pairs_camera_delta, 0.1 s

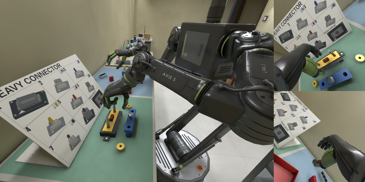R -153 -171 806, -59 75 30, -72 -33 -61, 51, tips 15 14 124, 21 80 126, 4 80 125, -12 81 122, -27 83 110. L -85 62 514, -5 86 52, 99 10 -7, 47, tips 15 -16 124, 23 -78 125, 6 -78 125, -10 -40 66, -22 -39 60. Base. Camera 427, 2 -86 -51

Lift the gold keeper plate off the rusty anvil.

R: position x=-1 y=+0 z=+0 rotation rx=+0.0 ry=+0.0 rz=-0.1 grip=+1 thumb thumb_x=+0 thumb_y=+0 thumb_z=+0 index index_x=+0 index_y=+0 index_z=+0 middle middle_x=+0 middle_y=+1 middle_z=+0 ring ring_x=+0 ring_y=+0 ring_z=+0 | L: position x=-23 y=+17 z=+14 rotation rx=-0.3 ry=-0.5 rz=+0.1 thumb thumb_x=+0 thumb_y=+0 thumb_z=+0 index index_x=+0 index_y=+0 index_z=+0 middle middle_x=+0 middle_y=+0 middle_z=+0 ring ring_x=+0 ring_y=+0 ring_z=+0 little little_x=+0 little_y=+0 little_z=+0 | base forward=+0 left=+0 turn_left=+0.0
